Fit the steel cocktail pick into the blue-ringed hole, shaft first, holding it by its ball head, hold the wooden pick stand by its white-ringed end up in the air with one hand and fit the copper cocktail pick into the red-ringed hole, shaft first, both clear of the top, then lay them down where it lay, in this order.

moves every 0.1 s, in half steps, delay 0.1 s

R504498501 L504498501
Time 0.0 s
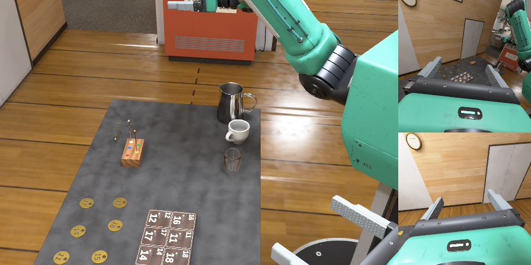C538 R483619562402508519518489598110e514560482 L532608343434507575575503566110e627676317

R499502496499498498500
R482518482500492492500e499502490
R457544459499480482500e498504486 L502498499
R433572428499466469500e496506478
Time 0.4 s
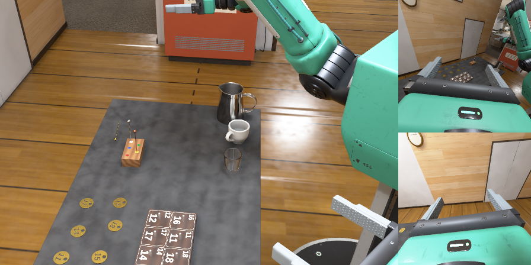C538 R478624558402515512510489599110e514560480 L532608343434507575575503566110e627676317

R423596400502454458500e492508471
R423612375509446452500e492510467
R433620357514438450500e492512465
R453612353517436453500e494512464
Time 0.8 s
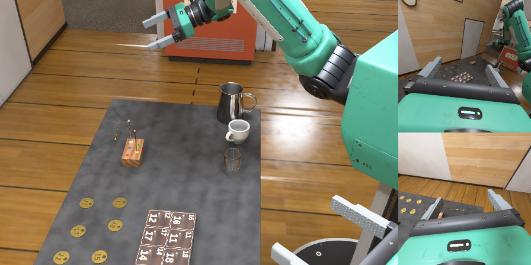C538 R461648533415547477468487594110e512562475 L532608343434507575575503566110e627676317

R472600362520438461500e494512466
R486584381520442469500e495512470
R494560410519454478500e497510476 L504498501
R501534446513470486500e497504484
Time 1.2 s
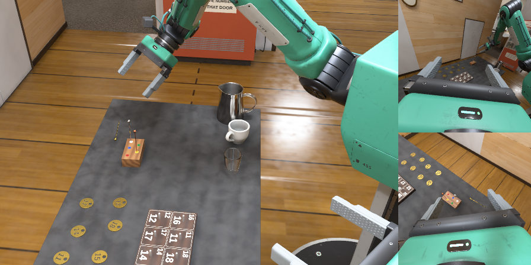C538 R456666508443569456430487570110e511565469 L532608342434507575575503566110e627676317

R503512476505486494500
R505502494
hold
hold
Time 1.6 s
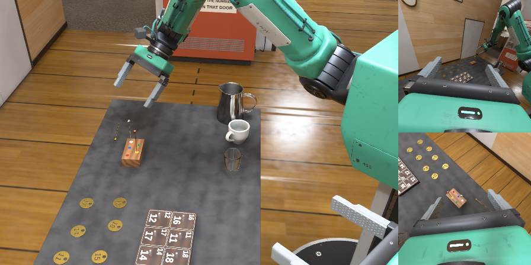C538 R456668505447571454426488566110e511565468 L532608343434507575575503566110e627676317

hold
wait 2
R504494501
hold
R504496501
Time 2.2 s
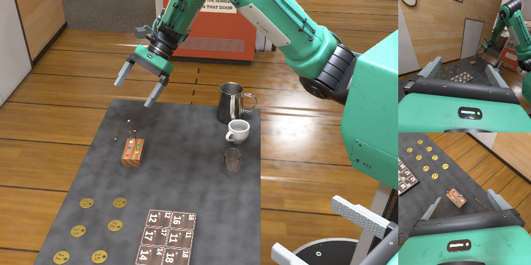C538 R456667505447571454426487566110e511564468 L532608343434507575575503566110e627676317

hold
hold
R502498501500500500460
R502498501500500500460
R504498499500500500460
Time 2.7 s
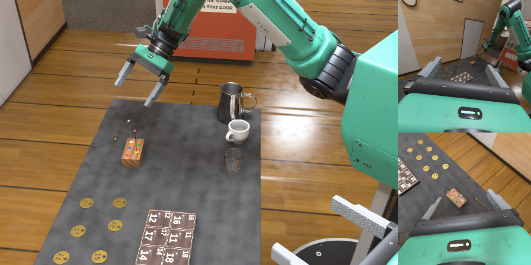C538 R456668505447571454426488566086e511565469 L532608343434507575575503566110e627676317

R504498499500500500470
hold
hold
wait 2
R501504498500500500474
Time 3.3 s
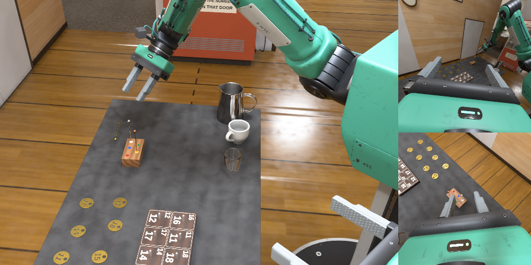C538 R456668505447571454426488566046e511565468 L532608343434507575575503566110e627676317

R501516496
R502534491501498502500
R500546487
R500548485
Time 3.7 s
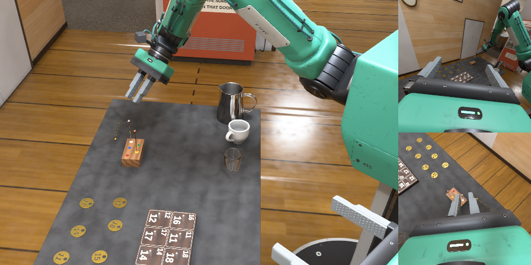C538 R456673503447571454425487565020e507568469 L532608343434507575575503566110e627676317

R498542486500498500500
R494532487e485518505
R490524488
R490516488
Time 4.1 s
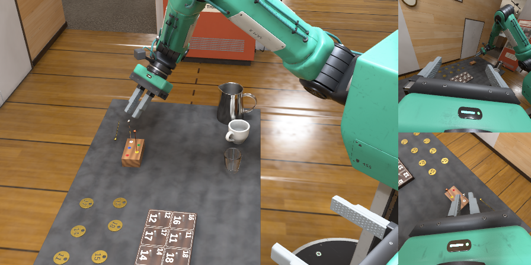C538 R455682500448571453424487564020e504572471 L532608343434507575575503566110e627676317

R493512490
hold
R499500498
hold
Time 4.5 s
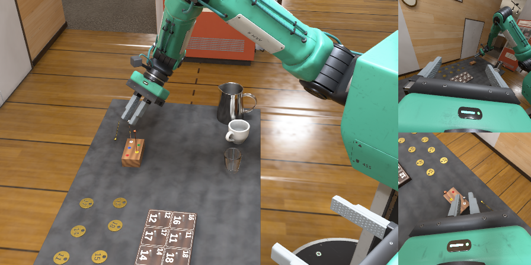C538 R453685499448571453424487564020e503574470 L532608343434507575575503566110e627676317

hold
R504496501
hold
hold
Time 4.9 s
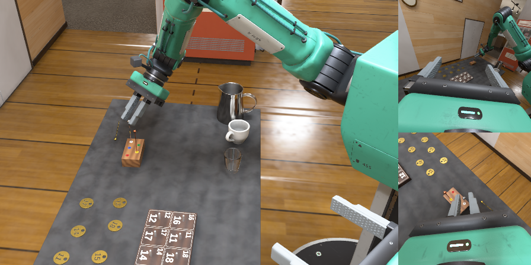C538 R453685499448571453425487564020e503574470 L532608343434507575575503566110e627676317

hold
R502498499500500500487
hold
hold
R502498501500500500497
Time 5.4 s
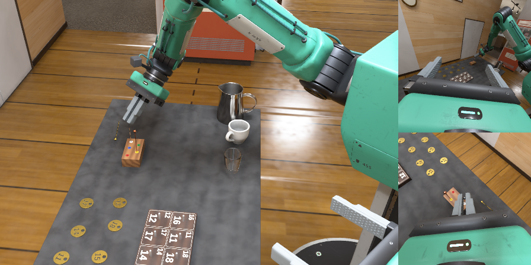C538 R453685499448571453425487564007e503574470 L532608343434507575575503566110e627676317

hold
hold
R502492499
R502484499500500500505
R504476499
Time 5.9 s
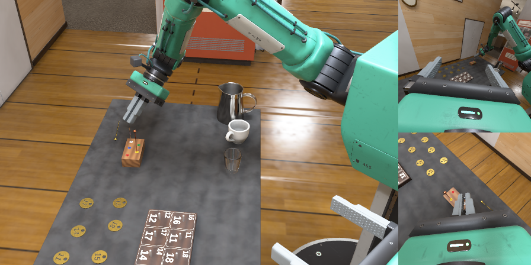C538 R453684499448571453425487564006e503573470 L532608343434507575575503566110e627676317

R504472501
R502472501
R502472499
R502478491
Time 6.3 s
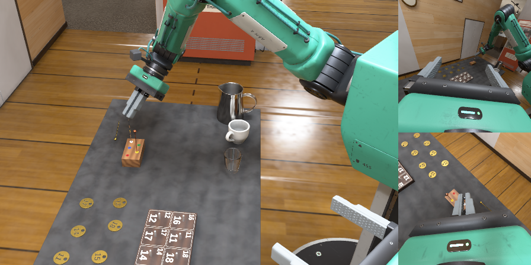C538 R453679499448571453425488564006e506570468 L532608343434507575575503566110e627676317

R503488480
R500494473
R500498471e509494483
R502502479
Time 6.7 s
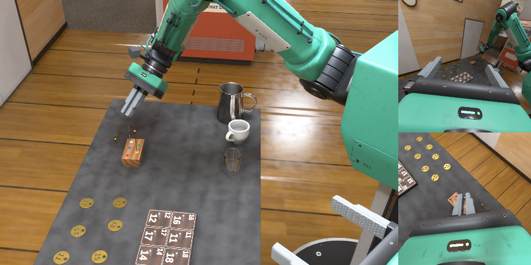C538 R452677495448572453424487564006e508569464 L532608343434507575575503566110e627676317

R502506487
R503506495
R502504499
hold
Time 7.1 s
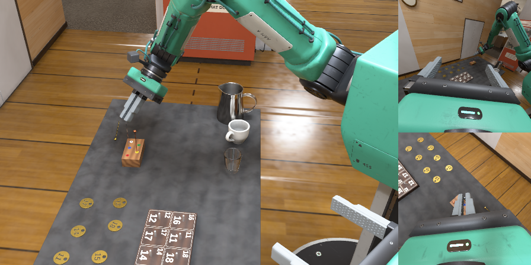C538 R452678492448571453424487564006e508569464 L532608343434507575575503566110e627676317

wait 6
R504498499
hold
R504500501
R504502501
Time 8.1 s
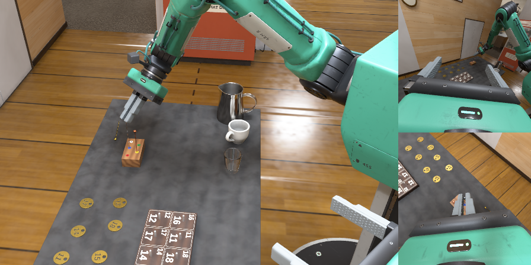C538 R453679492448571453424487564006e508569464 L532608343434507575575503566110e627676317

R504504501
R502502499
R502502499
R502502501
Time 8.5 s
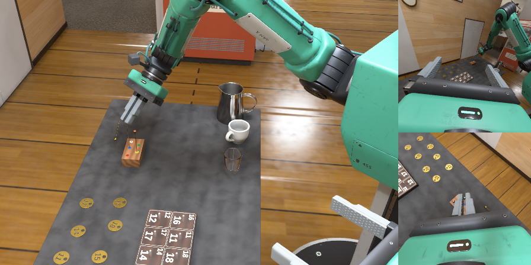C538 R453680492448572453424487564006e507570464 L532608343434507575575503566110e627676317

R502502501
hold
hold
hold
R502502501
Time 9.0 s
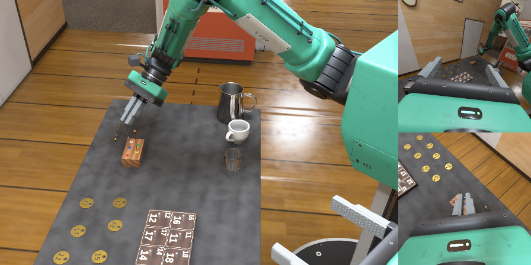C538 R453680492448571453424487564006e507570464 L532608343434507575575503566110e627676317

R502506501
R502510501
R502512501
R502510501
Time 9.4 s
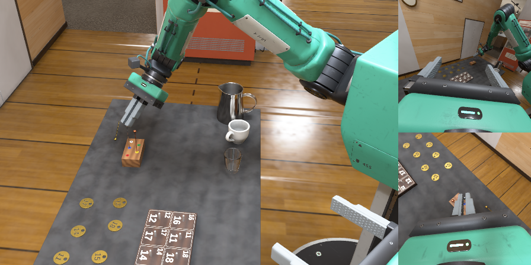C538 R453683492448571453424487564006e505572465 L532608343434507575575503566110e627676317

R502508499
R502506499
hold
R504500501
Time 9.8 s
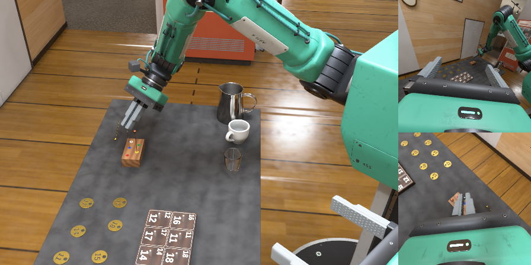C538 R452685492448571453424487564006e504573465 L532608343434507575575503566110e627676317

hold
hold
R502498499
R502498499500500500510
hold
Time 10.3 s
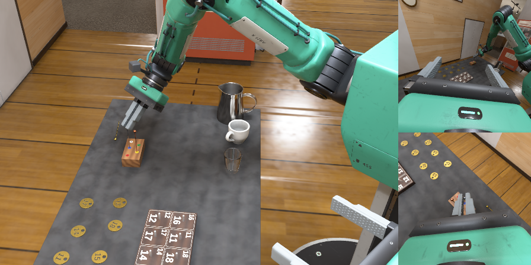C538 R453685492448571453424487564006e504573465 L532608343434507575575503566110e627676317

hold
hold
hold
hold
R508488506
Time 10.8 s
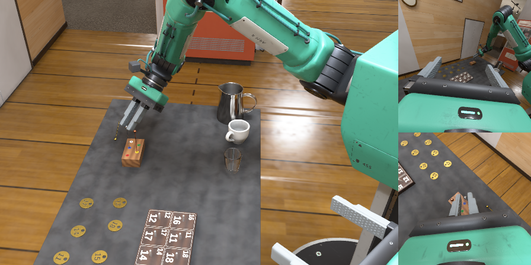C538 R453685492448571453424487564016e504573465 L532608343434507575575503566110e627676317

R515476514
R524464524500496500500
R527456534499488498500e514478521
R523456541499478496500
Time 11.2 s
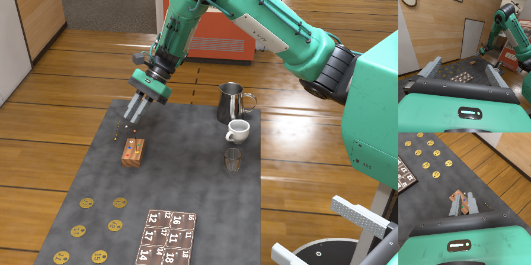C538 R457678497450572451422488561016e507569467 L532608342434507575575503566110e627676317

R515466545498468494500
R511480543498464492500
R507494538498464492540
R505512530496464495540
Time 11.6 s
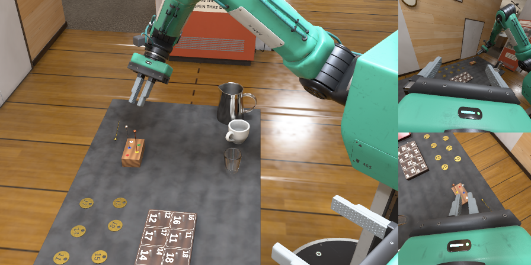C538 R459674506468573440409493541016e504571477 L532608343434507575575503566110e627676317

R502530520496464495540
R498548513496464493538
R495562506496466493500
R495568497496472495500
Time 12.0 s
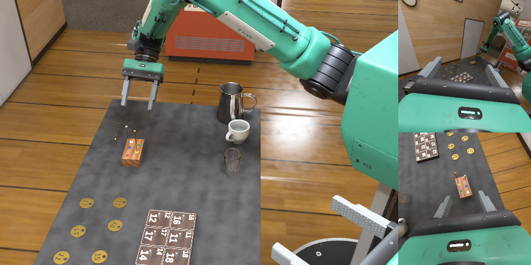C538 R458684509489572431401499515076e496581487 L532608343434507575575503566110e627676317

R497564488498480499500
R500548485498490501500
R503530489
R502514493
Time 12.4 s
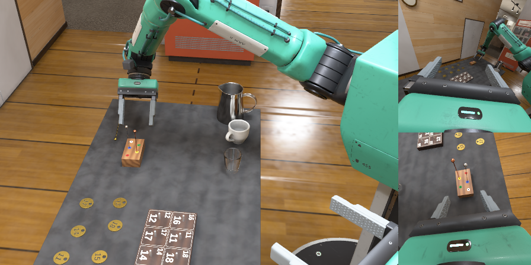C538 R457695507496571429400500505076e491589490 L532608343434507575575503566110e627676317

hold
hold
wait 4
R501504496
R501512489
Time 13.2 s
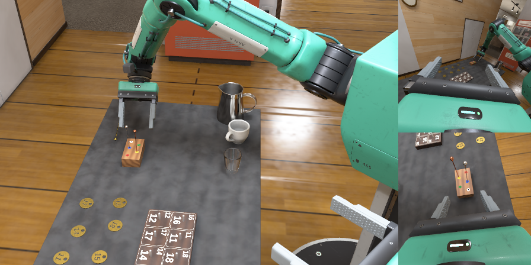C538 R457696506496571429400500506076e491589490 L532608343434507575575503566110e627676317

R499524484500502500500
R500530479
R499530475
R501524475
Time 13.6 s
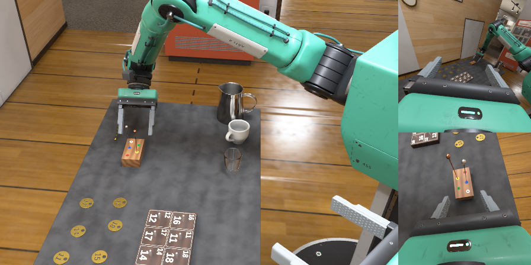C538 R456702502496571429400500506076e489592490 L532608343434507575575503566110e627676317

R503518480
R502512485
R502506493
hold
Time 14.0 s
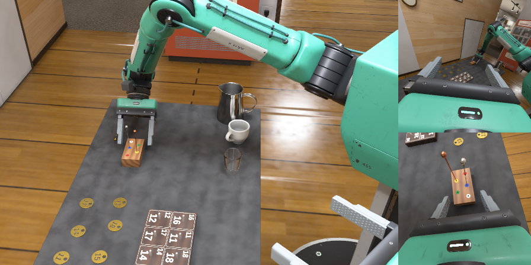C538 R456706498496571429400500506076e489594489 L532608343434507575575503566110e627676317

hold
R502496499500500500460
R502496499500500500460
R502496499500500500460
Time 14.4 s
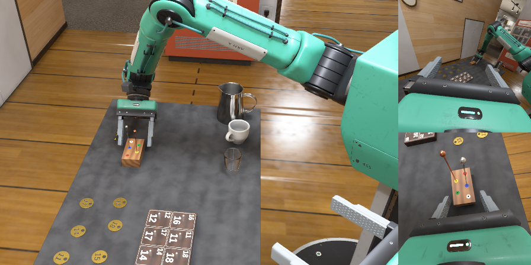C538 R456706498496571429400500506052e489594489 L532608343434507575575503566110e627676317

R502498499500500500490
R502498499500500500490
R504498501500500500490
hold
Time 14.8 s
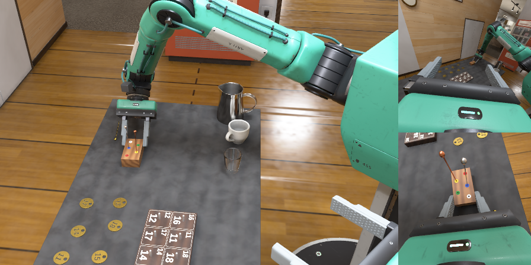C538 R456706498496571429400500506049e489594489 L532608343434507575575503566110e627676317

hold
R502498499
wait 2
R502486499
R502470499
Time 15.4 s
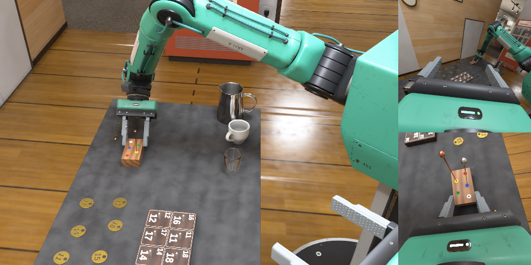C538 R456705498496571430400500506049e489593489 L532608343434507575575503566110e627676317

R505450494
R507434488 L504498501500500500460
R512428469 L499500511498498499460
R518428449500498500500 L491504526494494495460
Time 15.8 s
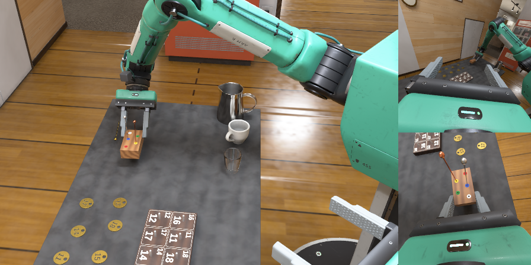C538 R457693495496571430400500506049e494584483 L532609344433508574575503567084e627676317

R522432433 L479512548491488490460
R525436424498498501500 L468518568485484486460
R528444417498498501500 L460520585482482482475
R530454412498496501500 L458520592482480480500
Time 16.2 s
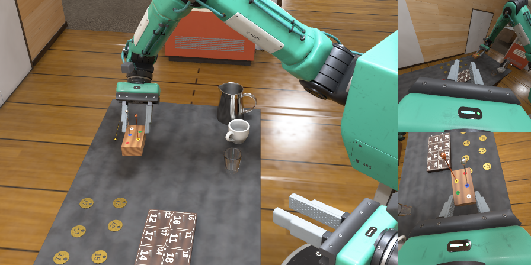C538 R462680479496571430400500505049e504572469 L524612357427522565567503574020e624672317

R531466407 L456522592481478478500e458456506
R532472403499498498500 L456524592479478479500e446450514
R534480402499498498500 L456522592480478481500
R534486402498496501500 L459522589482478480500
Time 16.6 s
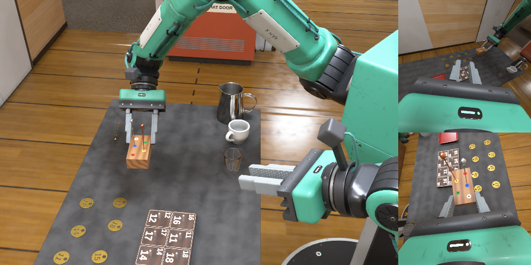C538 R468674458498571430400501504049e514566456 L514618377423542548555505583020e614661319

R533490401 L458522592481478478500
R533494401 L457524588479480479500
R533496401500498500500 L457528581482482482500
R534496402500496500500 L458534569485484486500
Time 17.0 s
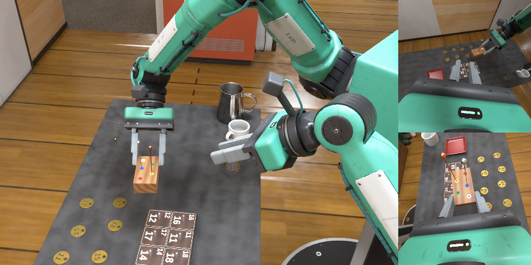C538 R474674437499571430400500502049e525564443 L504623396425559529543510590020e599647328

R532496409e549518425 L459542554488488489500
R530498418498498501500e546524424 L459546539494492493500
R522498441e531518451 L459554524497496497500
R515496464 L461556518
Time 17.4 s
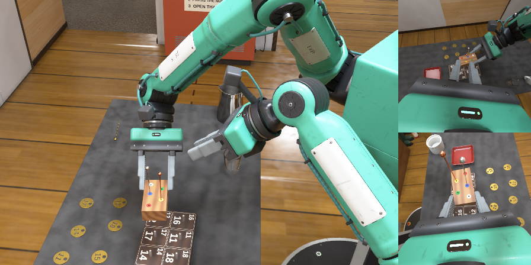C538 R479674420500571430400500500049e535566429 L495634405427565521538513592020e591646337

R506496486 L470542513
R505496496 L483526507
L494512502
hold
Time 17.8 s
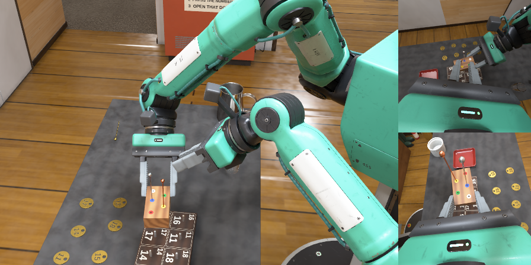C538 R480674418500571429400500500049e536566428 L490641407427565520537513592020e590649339

hold
hold
L502498499
hold
hold
L504498501
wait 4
L504496501
L506496500
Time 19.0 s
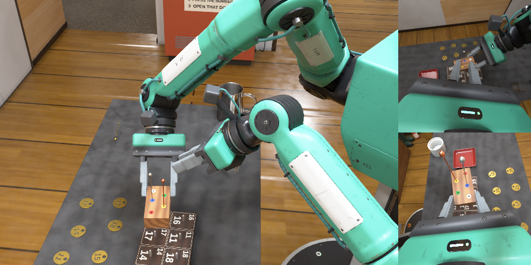C538 R480674418500571429400500500049e536566428 L490641407427565520537513592020e590650339

hold
hold
hold
L498506499
L491516497
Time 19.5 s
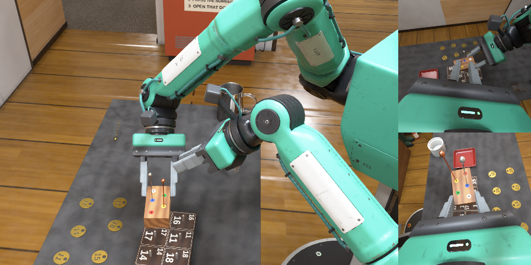C538 R480674418500571429400500500049e536566428 L490642406427565520537513592020e590650339

L482530495
L477540494502498501500
L476538497
L480526502
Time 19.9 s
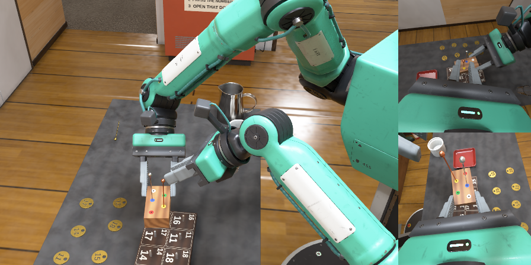C538 R480674418500571429400500500049e536566428 L485649405427565520537512592020e590654340

L483518505
L487514506
L492506502
hold
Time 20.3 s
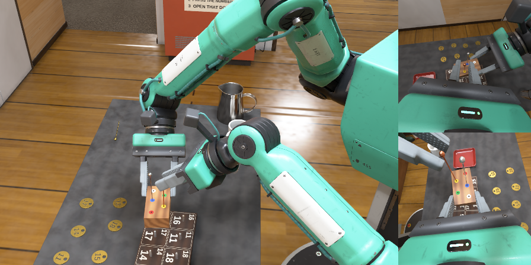C538 R480674418500571429400500500049e536566428 L481653406427565520537512592020e589655342

hold
hold
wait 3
L504498501500500500486
hold
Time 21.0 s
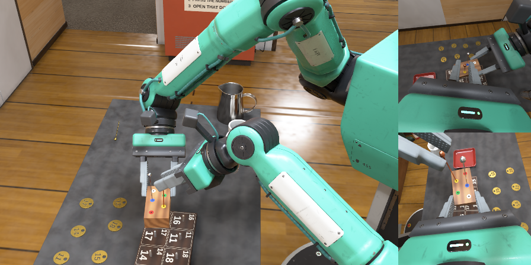C538 R480674418500571429400500500049e536566428 L481653406427565520537512592020e589655342

hold
hold
hold
L502498499500500500497
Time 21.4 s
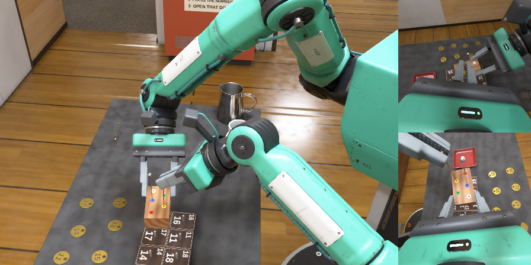C538 R480674418500571429400500500049e536566428 L481653406427565520537512592006e589655342

hold
hold
L504492501500500500505
L504484501
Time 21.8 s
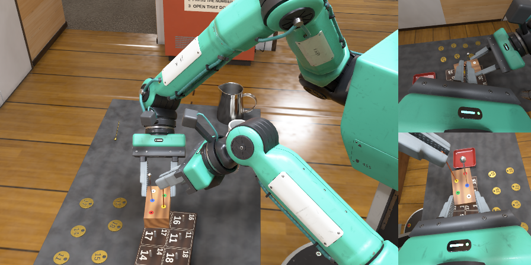C538 R480674418500571429400500500049e536566428 L481653406427565521537512592006e589655342

L502476501
L504472499
L504472499
L502472499
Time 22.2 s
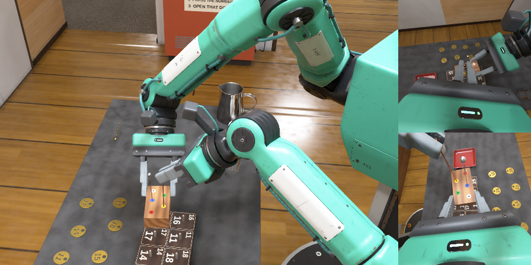C538 R480674418500571429400500500049e536566428 L481647406427565521537512592006e588652342

L494478495
L486488489
L480494483e493502510
L478498481
